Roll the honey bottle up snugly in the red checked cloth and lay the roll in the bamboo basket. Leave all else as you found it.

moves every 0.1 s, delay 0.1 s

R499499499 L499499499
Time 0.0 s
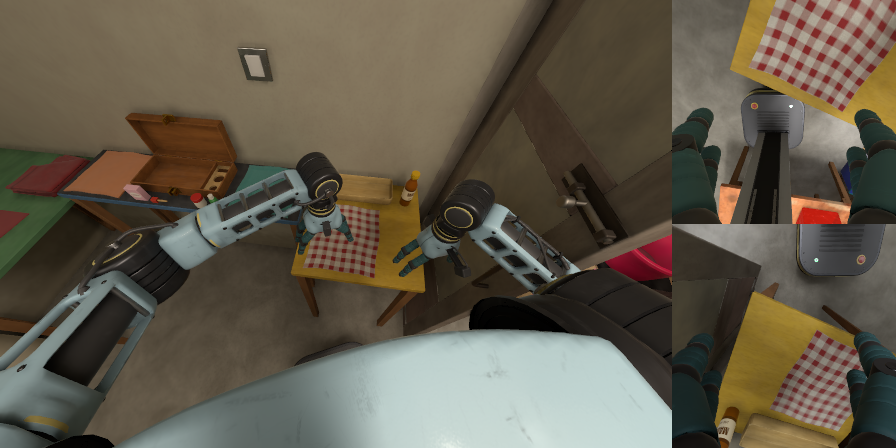C557 R554631308500600500404500472112t519434631i519566631m481566631r481434631e606594255 L491628322500600500596500527112t519566631i519434631m481434631r481566631e427579281

B502503498
B507511491
B515521482
B522531473
R495499500 L495501500 B528539466
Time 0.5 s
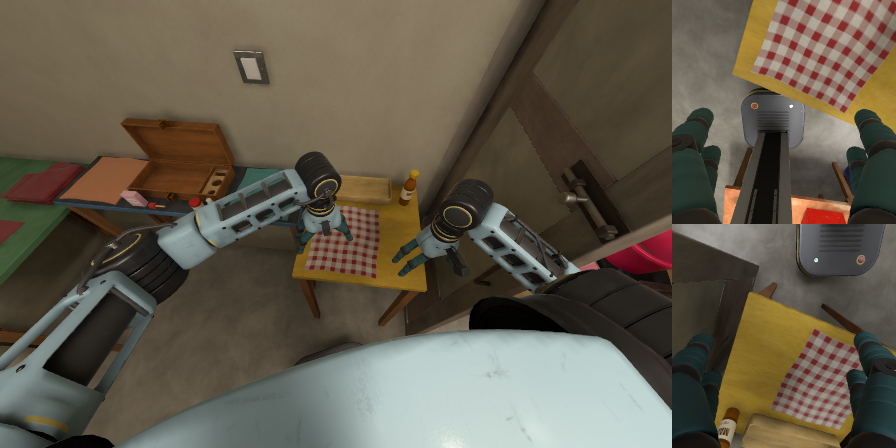C557 R553631309500600500404500472112t519434631i519566631m481566631r481434631e604594257 L490628322500600500596500527112t519566631i519434631m481434631r481566631e424579282

B533546460
B537551456
B539553454
B539553454
B537551456
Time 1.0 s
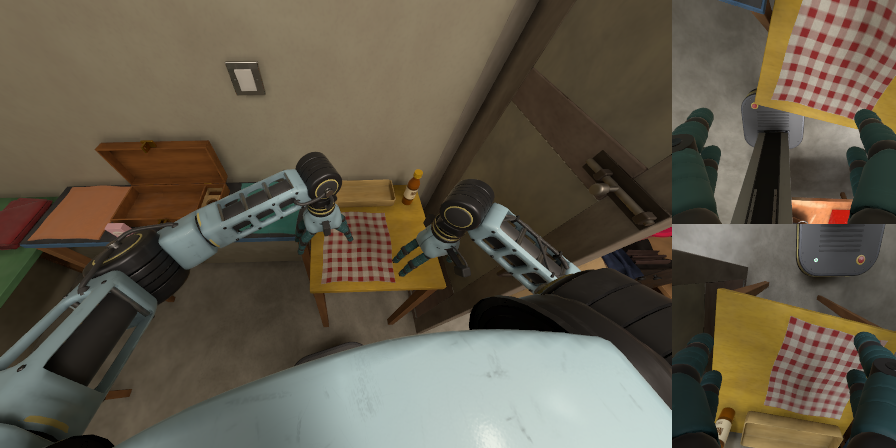C557 R554631308500600500404500472112t519434631i519566631m481566631r481434631e609594257 L491628322500600499596500527112t519566631i519434631m481434631r481566631e429579279

B534546460
B529540465
B523532472
L502499498 B515523480
B508512490
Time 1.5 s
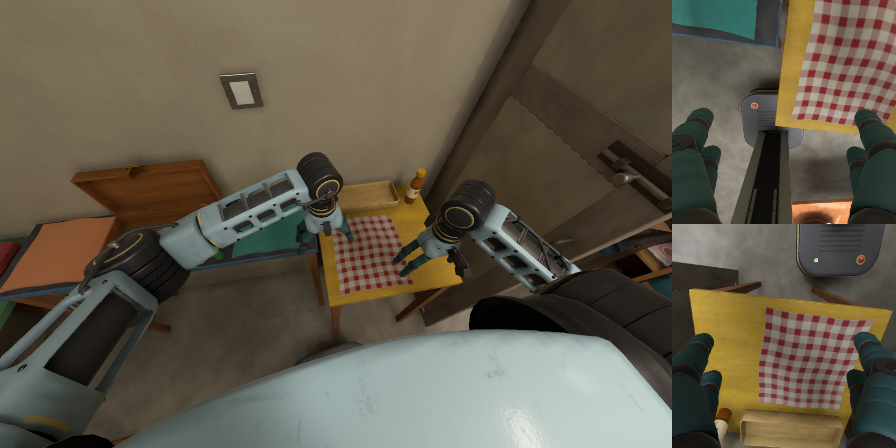C557 R555631308500600500404500472112t519434631i519566631m481566631r481434631e609594255 L492628322501600499596500527112t519566631i519434631m481434631r481566631e429579280

hold
hold
hold
hold
hold
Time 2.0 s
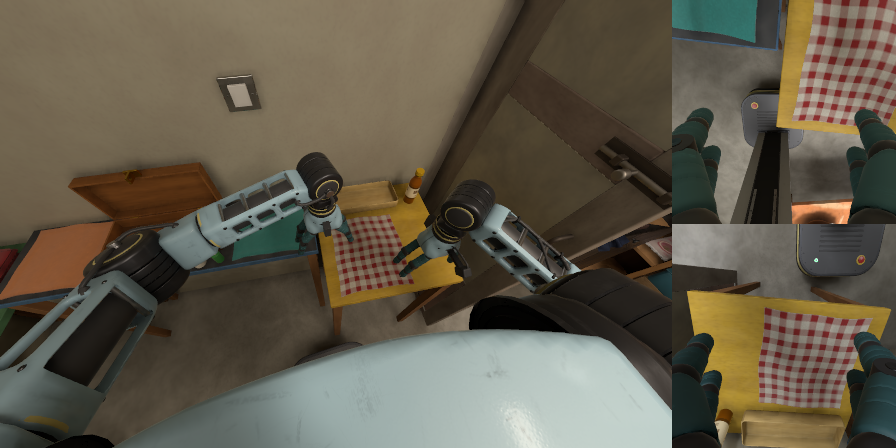C557 R554631308500600500404500472112t519434631i519566631m481566631r481434631e606594255 L491628322500600500596500527112t519566631i519434631m481434631r481566631e426579281

hold
hold
hold
hold
hold
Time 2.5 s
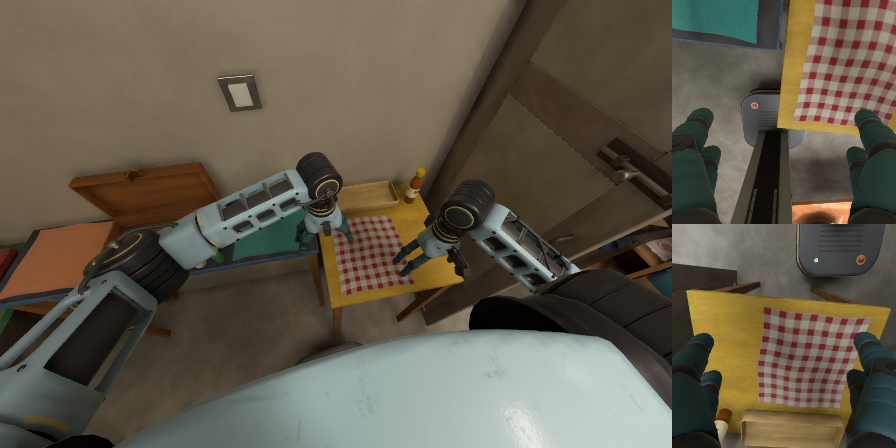C557 R554631308500600500404500472112t519434631i519566631m481566631r481434631e606594255 L491628322500600499596500527112t519566631i519434631m481434631r481566631e427579281

hold
R499499500501501500500t500501500i500499500m500499500r500501500 L499499498500499500500t500499500i500501500m500501500r500499500
R498500505503507501500t500505500i500495500m500495500r500505500e502497501 L500496496500493500500t500488500i500512500m500512500r500488500
R498500512506514503500e505493502 L502492492500484500500r500488500
R497501523510526506500t500504500i500496500m500496500r500504500e507491503 L505488487500472500500t500489500i500511500m500511500r500489500
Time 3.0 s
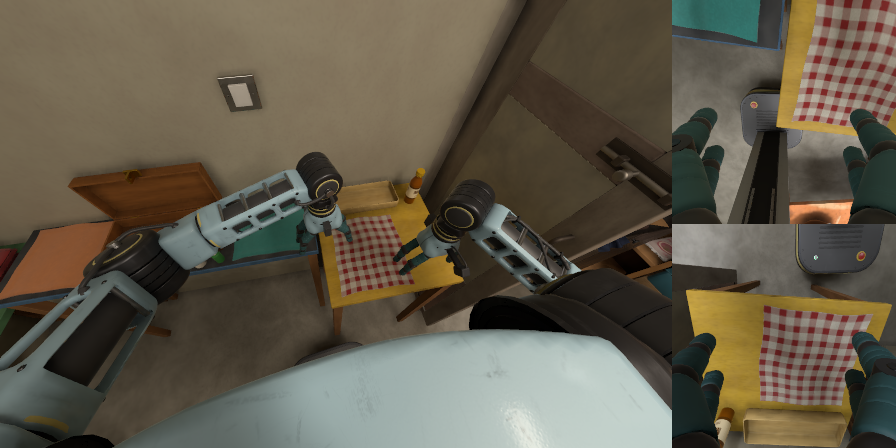C557 R554631310499600502402499479107t519438631i519562631m481562631r481438631e607593255 L492627321500600499594500534098t519556631i519442632m481442632r481558632e427579281

R496501532514536509500t500502501i500496501m500496501r500504501e500501498 L507486482500461500500t500489500i500511500m500511500r500489500e501501500
R497500540516543512500t500509502i500486503m500486503r500514503 L508486480500453501500t500489500i500511500m500511500r500489500e499495502
R499499543517546514500t500503500i500495501m500495501r500505501 L507489479500450501500t500489500i500511500m500511500r500489500e498491504
R501497545518546516500t500508501i500488502m500488502r500512502 L507494478500448501500t500489500i500511500m500511500r500489500e498493503
R504496545518546517500t500497499i500505498m500505498r500495498 L507499478500448500500t500489500i500511500m500511500r500489500e498495502
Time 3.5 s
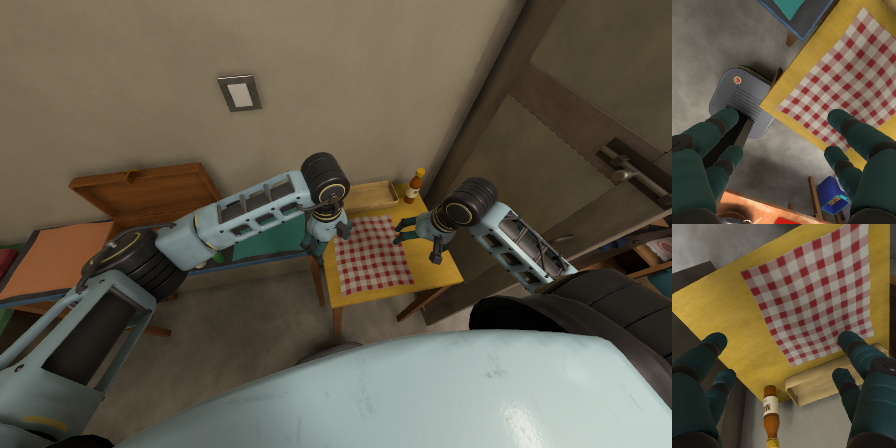C557 R553631326491596526407483534091t519445632i519552633m481552633r481448633e603598253 L495623314500600500556500583066t519540631i519458631m481458631r481542631e426578282

R507495544518546518500t500496499i500507498m500507498r500493498 L508504478500448500500t500489500i500511500m500511500r500489500
R509494543517546520500 L507508479500451499500t500488500i500512500m500512500r500488500
R512493541518545521500 L506509482500459499500t500488500i500512500m500512500r500488500
R514491540518544522500 L504508486500468499500t500494500i500512500m500512500r500488500
R516491537518544524500 L502505492500481500500t500495499i500506499m500506499r500494499
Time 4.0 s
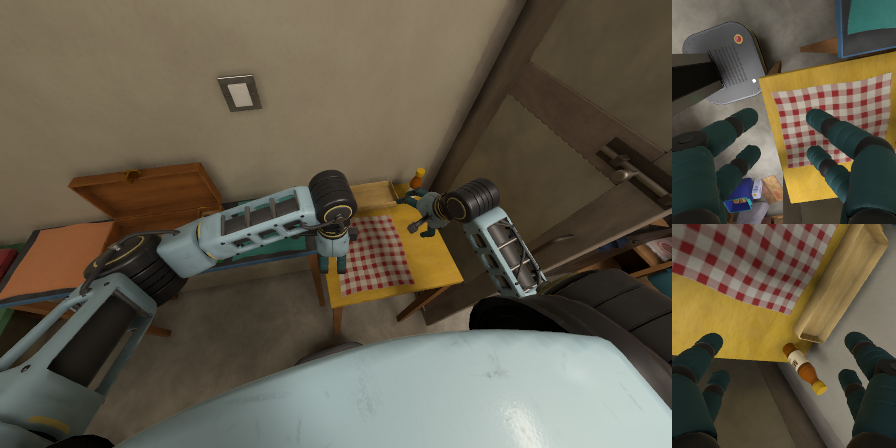C557 R557629345492584554454449573101t519442631i519559632m481559632r481441632e590608249 L498625306500600500494500600033t519523631i519474632m481474632r481526632e426581280

R518490536519543526500 L501503495t500497499i500503499m500503499r500497499
R520490534519541527500 L500501498500497500500t500493498i500508497m500508497r500492497
R521489531520540528500 Lt500499499i500504499m500504499r500496499
R521489528521539529500 Lt500497499i500508498m500508498r500492498
R522489526521537531500 Lt500503501i500498501m500498501r500502501
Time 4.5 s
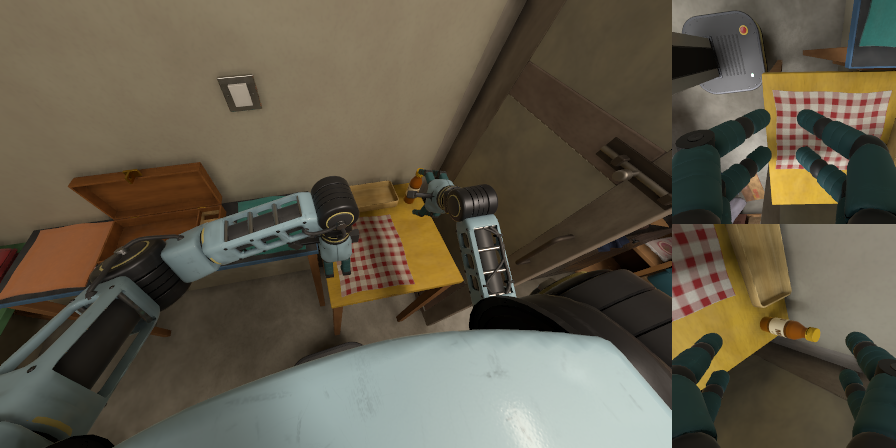C557 R565625359500567574515427567101t519441631i519559631m481559631r481441631e575615248 L498626305500600500485500599021t519519630i519481630m481481630r481518630e427582280

R522489523522535532500
R521490521523533533500
R520491518524532535500
R519492515525530536500e451499506
R516494512525527537500e465498504
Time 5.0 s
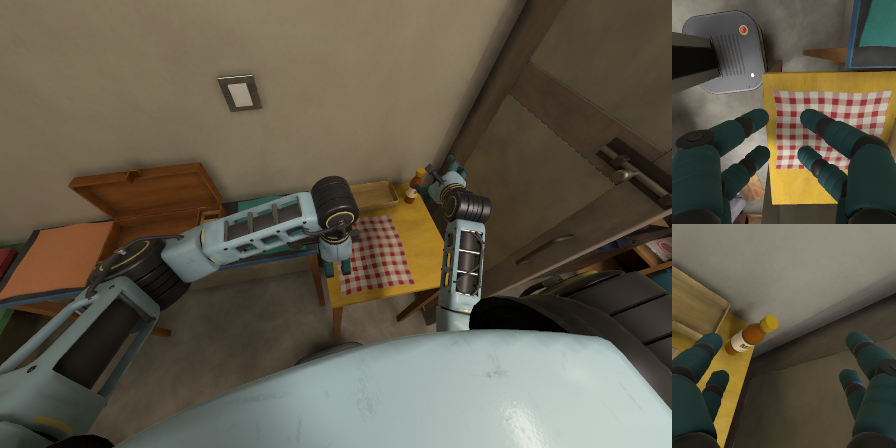C557 R575620369513544589573435522101t519441631i519559631m481559631r481441631e553619249 L498626305500600500485500599025t519521631i519480631m481480631r481520631e427582280

R512495510526523538500e480498500
R501499508528517539500e489498495
R491503507529511537500e496499492
R482507505527504530500
R480507503522500521500
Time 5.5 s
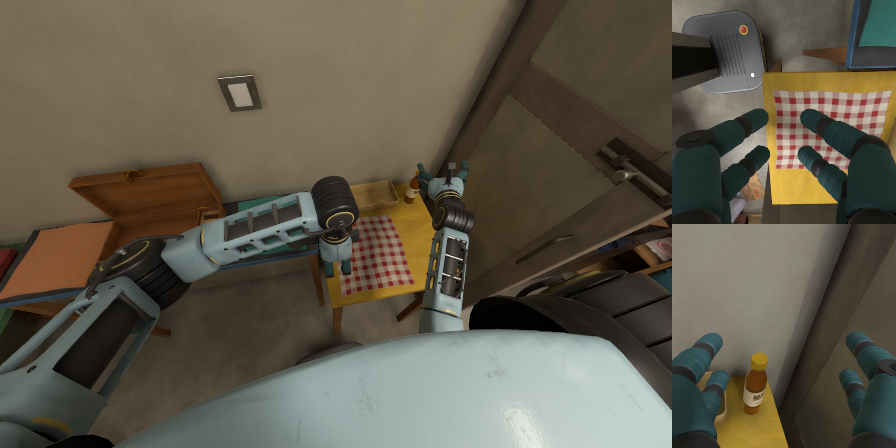C557 R576620375521515597597487481101t519441631i519559631m481559631r481441631e544618248 L498626305500600500485500599025t519521631i519480631m481480631r481520631e427582280

R485506501514499512500
hold
hold
hold
R499499499
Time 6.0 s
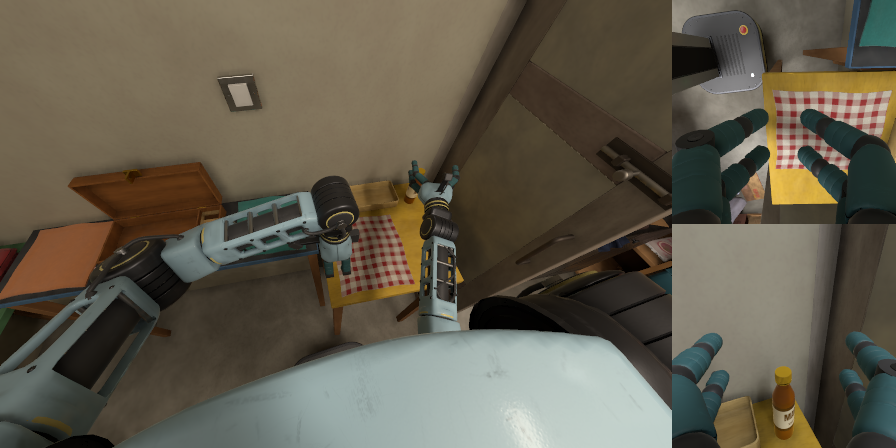C557 R572621375519505598598500481101t519441631i519559631m481559631r481441631e545618246 L498626305500600500485500599025t519521631i519480631m481480631r481520631e427582280

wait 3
R499498498 L499499498
R499498497 L499499497
hold
hold
R499499499
R499499499
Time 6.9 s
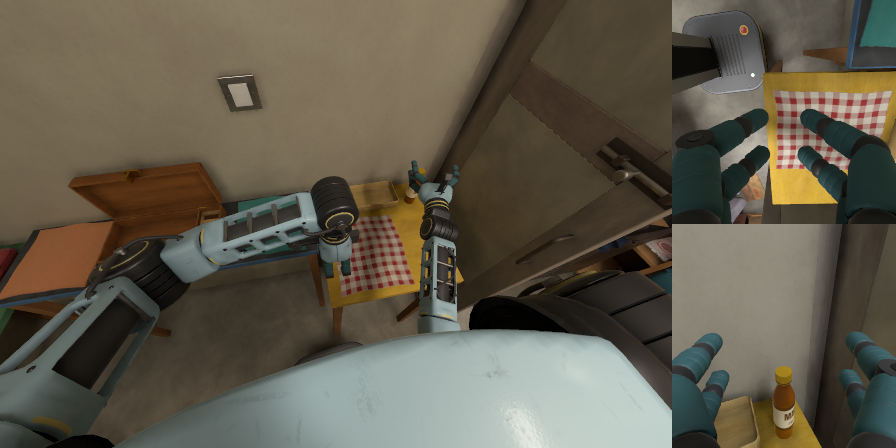C557 R572621375519505598598500481101t519441631i519559631m481559631r481441631e545618246 L498626305500600500485500599025t519521631i519480631m481480631r481520631e427582280

hold
R499500499 L499501499
R499504499e501505501 L499505499e500506500
R499511499e501512501 L499511499e500512500
R500519498e501520501 L500519499e500520500
R500525499e500525500 L500525499e500525500
R500531499e501527500 L500531499e500529499
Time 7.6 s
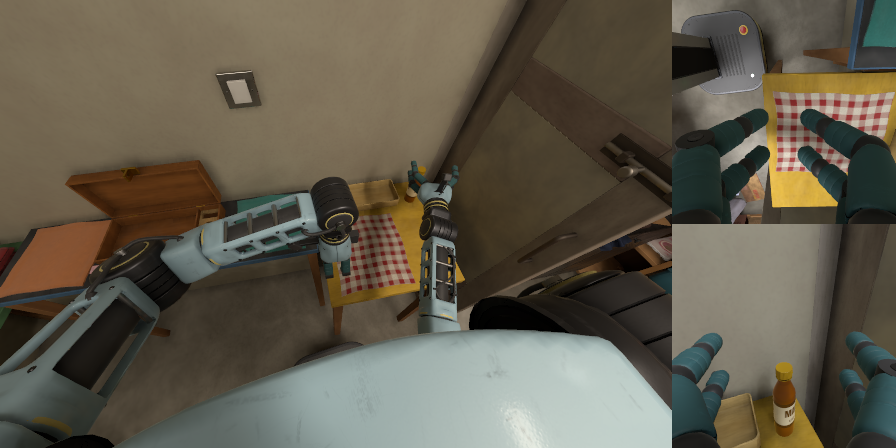C557 R572621375519505598598500481101t519441631i519559631m481559631r481441631e545618246 L498626305500600500485500599025t519521631i519480631m481480631r481520631e427582280

R499532499e501527501 L500532499e500529499
R499530498e501527500 L499530498e500528499
R499527498e500527501 L499528498e500527500
R500526499e500527501 L499527498e500527500
R500524499e499527501 L499526499e500526500
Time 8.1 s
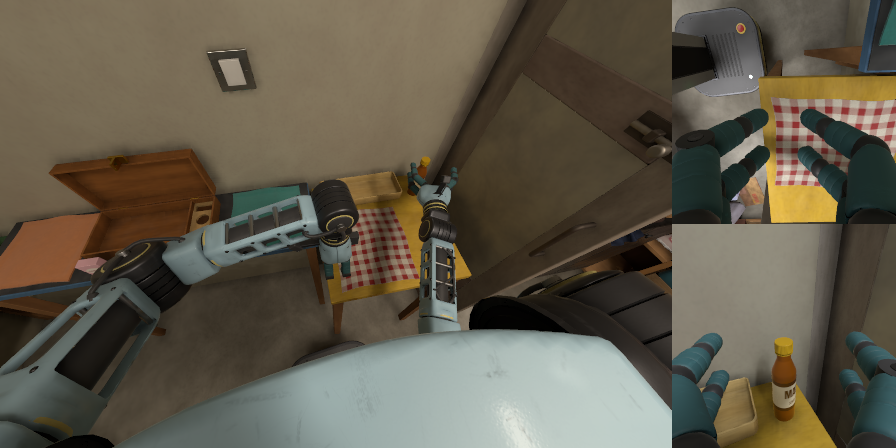C557 R572623375519505598598500481101t519441631i519559631m481559631r481441631e546618246 L498628305500600500485500599025t519521631i519480631m481480631r481520631e427583279

R500525499e499527501 L499526499e500526500
R499526499e499527501 L500526499e500526500
R499526499e500527501 L500526499e500527500
R499526499e500527501 L500526499e500527500
R500524499e500527501 L499525499e500527500
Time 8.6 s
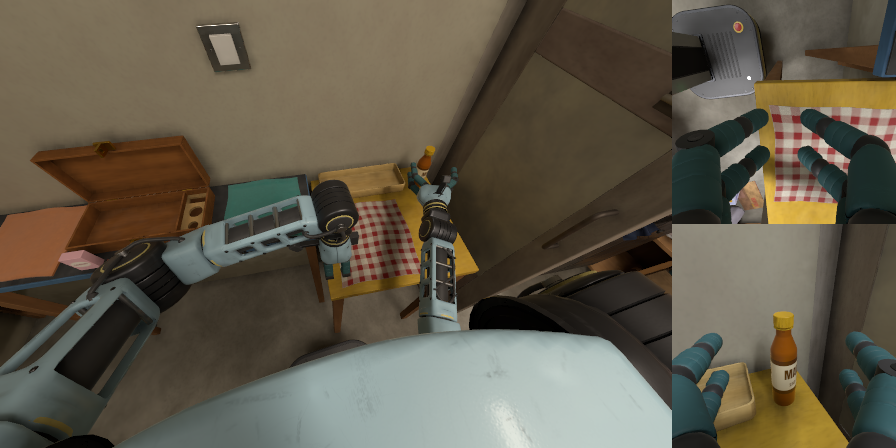C557 R572623375519505598598499481101t519441631i519559631m481559631r481441631e546618246 L498628305500600500485500599025t519521631i519480631m481480631r481520631e427583279

R500525499e499527501 L499525499e500526500
R500525499e500527501 L499525499e500526500
R499525498e500527500 L500526499e500526500
R499524498e499527500 L500524499e500526501
R499520499e498527501 L500520498e500525501
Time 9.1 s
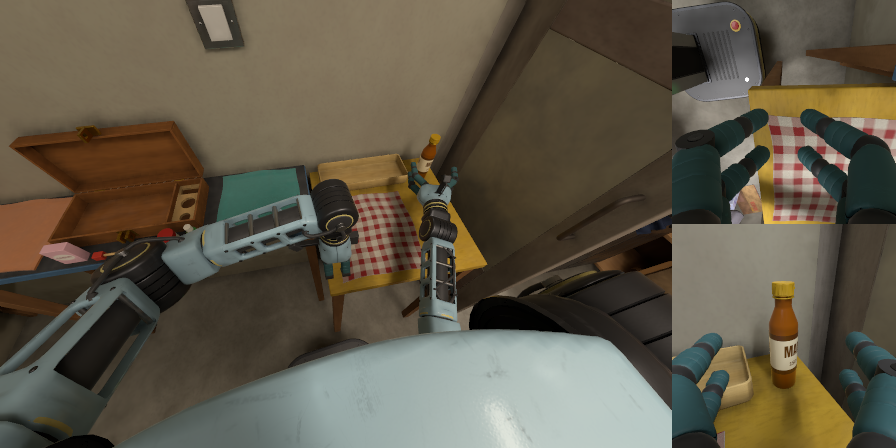C557 R572622375519505598598499481101t519441631i519559631m481559631r481441631e546618246 L498628305500600500485500599025t519521631i519480631m481480631r481520631e427583279

R500514499e498521501 L499514498e500519501
hold
hold
hold
R500501504t500502500i500499500m500499500r500501500
